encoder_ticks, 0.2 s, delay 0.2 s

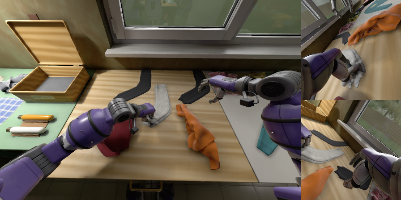R joints 31 46 6 124 59 -74 -4, 470 -263 932, 15 8 -98, 87 46 18, 55, tips 15 12 124, 21 82 126, 4 82 125, -12 82 122. L joints 50 33 -51 119 34 -63 8, 413 8 798, 4 -5 -100, -62 79 -7, 2, tips 15 -34 125, 21 -51 126, 4 -50 125, -12 -48 122. Torso joints 420. Base. Head 0 53. Camera 165 0 1293, 61 0 -79, 0 -100 0
2404,2574,2119,3461,2718,1207,2006,55,15,12,124,21,82,126,4,82,125,-12,82,122,2617,2426,1467,3397,2440,1326,2138,2,15,-34,125,21,-51,126,4,-50,125,-12,-48,122,420,0,0,2048,2048,2647

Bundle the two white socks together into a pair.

2404,2574,2119,3461,2718,1207,2006,56,15,12,124,21,83,125,4,81,126,-12,83,121,2670,2395,1457,3392,2465,1224,2156,0,19,-68,109,19,-30,116,5,-41,121,-12,-47,122,420,0,0,2048,2048,2647
